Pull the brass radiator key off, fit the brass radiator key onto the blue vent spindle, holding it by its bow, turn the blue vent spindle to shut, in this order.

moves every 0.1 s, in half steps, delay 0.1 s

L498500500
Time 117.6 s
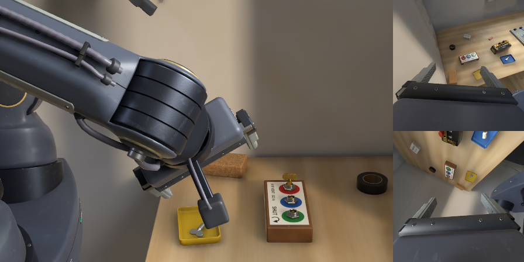C525 R499588414517565574411543482110e420517385 L484562530574562474459511410110e363527533

R504504509499498496500
R509512523498494492492
R520522541495488489500
R529532557492484483484 L500498500
R534540570487480480500
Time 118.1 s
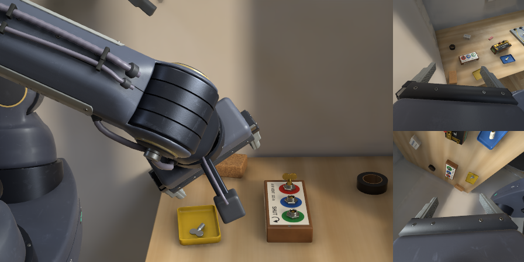C525 R503592420516566574416548475095e423518384 L484562530574562474459511410110e363527533

R541544579485478479477
R544544584481476480500
R544542584480476482473
R542540585478476483500
R540538587476476483481
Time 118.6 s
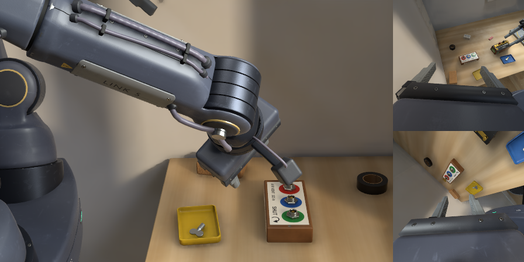C525 R514604442513574566434556450045e439521384 L484562530574562474459511410110e363527533

R541536589474478485500
R541534591472478486500
R541532591472478486500
R539530592473480488500
R536528588473480488500
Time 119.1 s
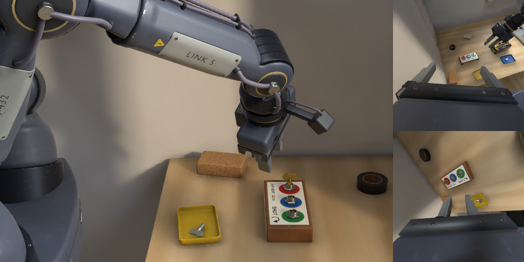C525 R525614467511587548455547424032e459526399 L484562530574562474459511410110e363527533

R535528590470480486497
R535526589470480486500
R531526583471480488500
R525528572471480490500
R520530561472482494500
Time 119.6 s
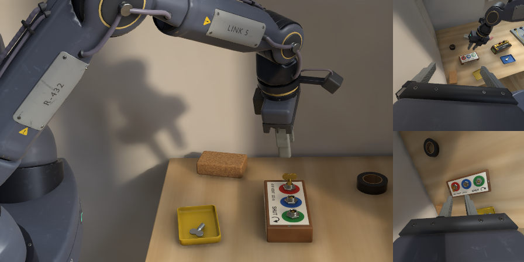C525 R535622491513596525476528407029e471534427 L484562530574562474459511410110e363527533

R513530546472482502500
R507530531474482510500
R502524516479486515500
R497518505485490516500
R496518501490492510500
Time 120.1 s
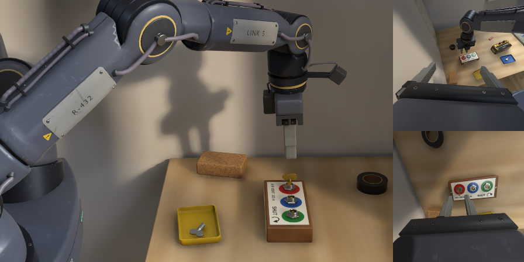C525 R538630501504600503490503401029e478550448 L484562530574562474459511410110e363527533

R498522500
R498520500
R498514498
hold
R500500498500500502500
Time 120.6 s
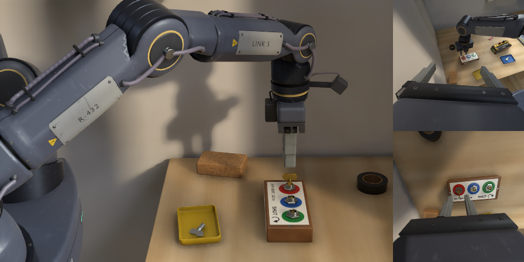C525 R537634501501600500493500400029e480556451 L484562530574562474459511410110e363527533

hold
hold
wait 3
R497498497
hold
R497496497
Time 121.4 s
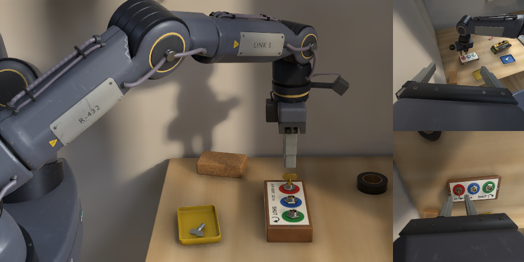C525 R537634501500600500493500400029e480557451 L484562530574562474459511410110e363527533

hold
hold
R498500498500500500497
R500508498500502498500
R499516496
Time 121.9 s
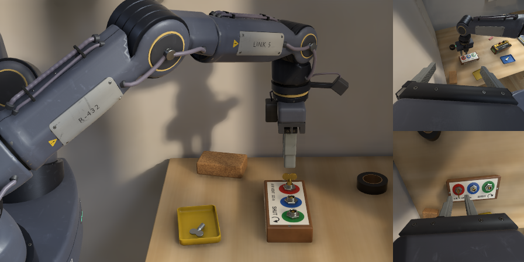C525 R537635501500600500492500400029e480556451 L484562530574562474459511410110e363527533

R497522497500502500500
R499526496
R500526498502502500490
R498520498502502500488
R498512498
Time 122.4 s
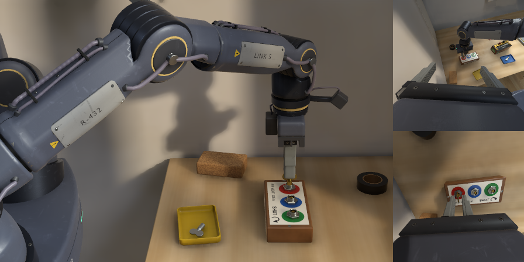C525 R537641501500600500490500400014e481558451 L484562530574562474459511410110e363527533

R498508498
R500504498
hold
hold
R498498498500500500486
hold
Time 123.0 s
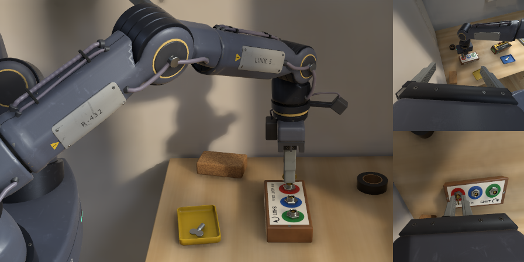C525 R537643501500600500490500400014e481559452 L484562530574562474459511410110e363527533

hold
hold
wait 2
R497496497
hold
R497494497
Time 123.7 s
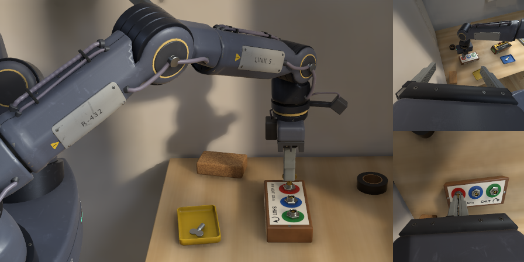C525 R537643501500600501490501400002e481559452 L484562530574562474459511410110e363527533

hold
R497494497
hold
R497494497
R497492497
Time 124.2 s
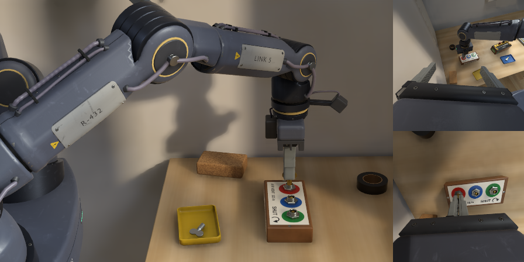C525 R537642501500600501490501400002e481559451 L484562530574562474459511410110e363527533

R497490497
R497486497
R500480498
R500476498500498500500
R497474497500488500500
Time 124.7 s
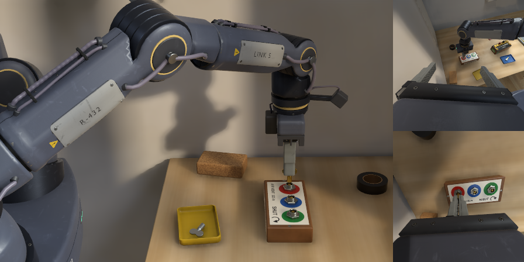C525 R537639501500600500490500400002e481558451 L484562530574562474459511410110e363527533

R496474493500478500500
R496474484500472500500
R497478476500470500500
R498484472500470500500
R496488472500468500500
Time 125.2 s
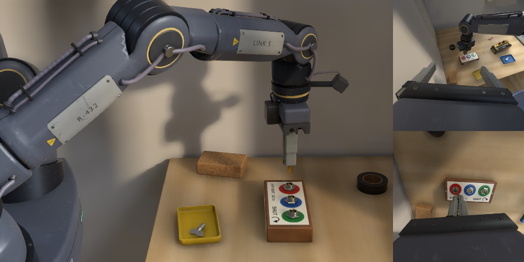C525 R537633498500600500511500401002e480554448 L484562530574562474459511410110e363527533

R498492472500468500500
R496496472500468500500
R497500476500468500500
R498504480500470500500
R499506486500472500500
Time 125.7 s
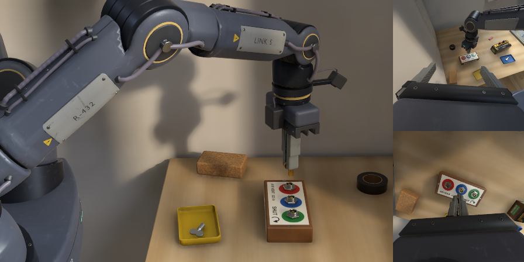C525 R536632491500600500540500408002e480550441 L484562530574562474459511410110e363527533

R498506492500478500500
R497508495500488498500
R497510495
R497506497500498500500
R500502498
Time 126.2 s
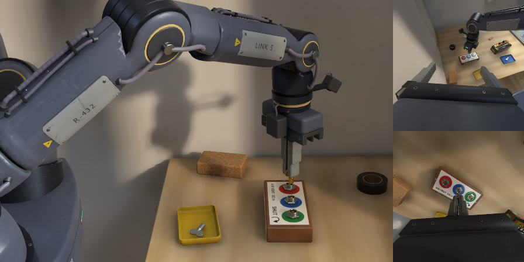C525 R536634489501600500555500416002e481550439 L484562530574562474459511410110e363527533

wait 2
R498498498
hold
R498500498
R498506498500504500500
R500514498500508500500
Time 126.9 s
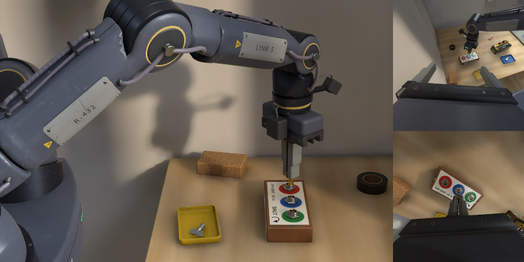C525 R536635489500600500555500416002e481550439 L484562530574562474459511410110e363527533

R500520498500506500500
R498520498
R498518498
R500516498
R500512498
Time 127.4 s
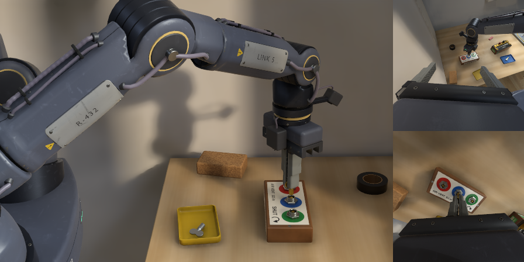C525 R536640489500600500552500415002e482552440 L484562530574562474459511410110e363527533

R498508498502502500500
R498506498502510500500
R498504498500518500500
R498504498498522500500
R498504498500524500500
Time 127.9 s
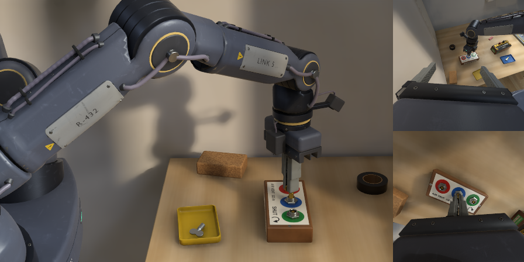C525 R536642489500600500544500410002e483553441 L484562530574562474459511410110e363527533

R498500498500524500500
R498500498500522500500
R498502498500516500500
R498504498500510500500
hold
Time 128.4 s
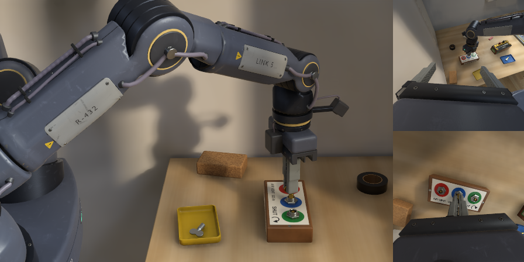C525 R536643489500600500526500403002e482552442 L484562530574562474459511410110e363527533

R500502498
hold
hold
R498502498500516500505
R498502498500534500500
R498502498500554498500
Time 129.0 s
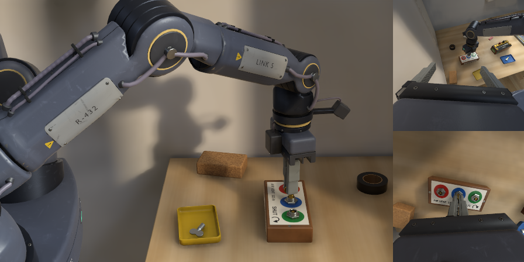C525 R536643489500600500517500401002e482553443 L484562530574562474459511410110e363527533

R498502498500570498500
R500502498500584500500
R500502498502594500500
R500502498502596500500
R497502497500596500500
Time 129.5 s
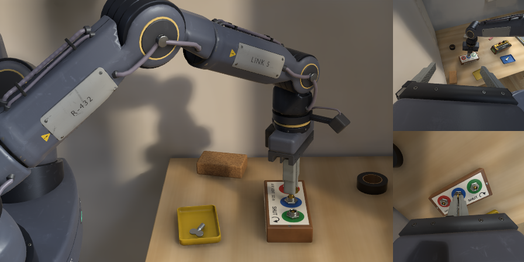C525 R536643489500600501446501416002e479552447 L484562530574562474459511410110e363527533

R497502497500596500500
R497502497500596500500
R497502497500596500500e491502516
R497502497498594500500
R497502497500588502500
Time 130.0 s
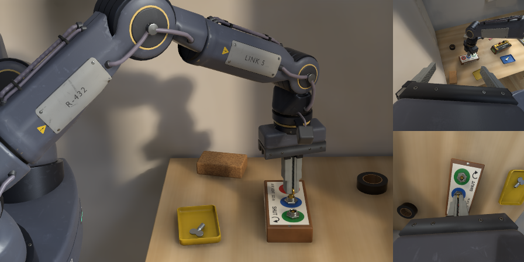C525 R537643489501600500400501490002e476551452 L484562530574562474459511410110e363527533

R497502497500574500500
R497502497500560500500
R497502497500550500500
R497502497498538500500
R497502497498528500500
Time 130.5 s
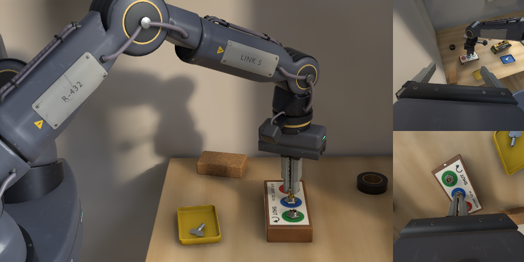C525 R537643489501600500412501547003e473551456 L484562530574562474459511410110e363527533

R497500497500518502505
hold
R497500497500504500500
R497500497500502500505
hold
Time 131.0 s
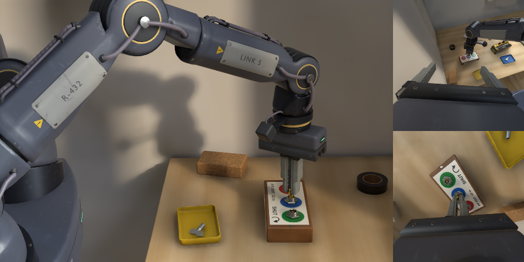C525 R537643489501600500416500555005e473552457 L484562530574562474459511410110e363527533

hold
R497500497500504500513
hold
hold
R498498498500500500500
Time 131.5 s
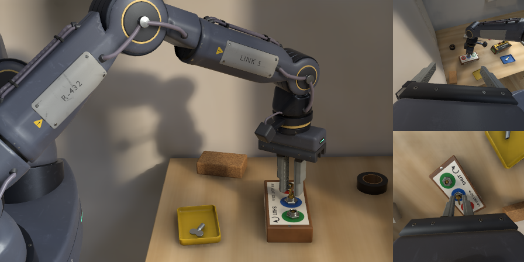C525 R537643489500600500417500556018e473552457 L484562530574562474459511410110e363527533

R498494498500500500512
R498486498
R500474498
R500462498
R498448498503500493500
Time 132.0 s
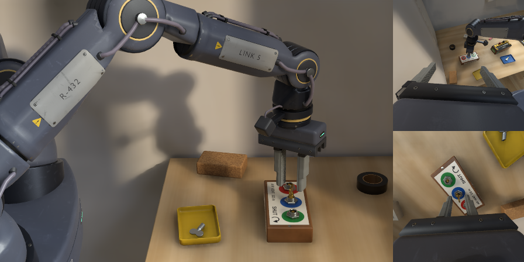C525 R537640489500600500417500556030e472550456 L484562530574562474459511410110e363527533

R496434499509500486500
R491432496514500478500
R488438491515500474500
R483450488515500474500
R481462488514500478500
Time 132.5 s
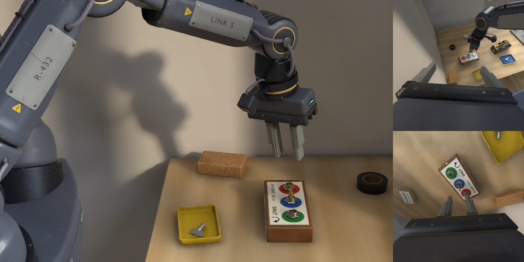C525 R535623488518598510418509556030e462536450 L484562530574562474459511410110e363527533

R483474488511500483500
R486482491507500486500
R490488494504500491500
hold
hold
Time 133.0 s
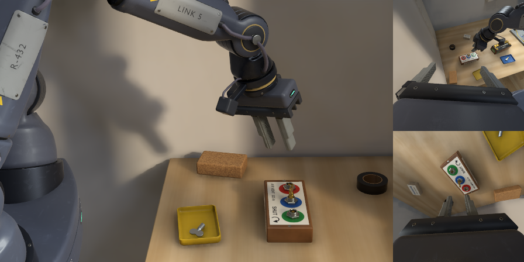C525 R531618486530594518419515557030e452526444 L484562530574562474459511410110e363527533

hold
hold
hold
hold
hold
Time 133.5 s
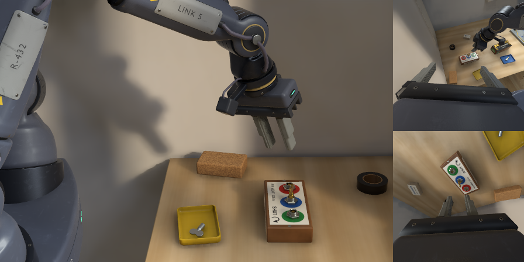C525 R531618486530594518419515557030e452526444 L484562530574562474459511410110e363527533

hold
hold
hold
hold
hold
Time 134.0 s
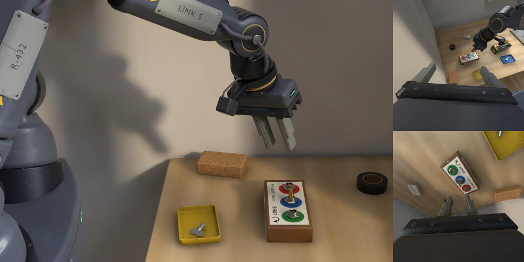C525 R531618486530594518419515557030e452526444 L484562530574562474459511410110e363527533

done
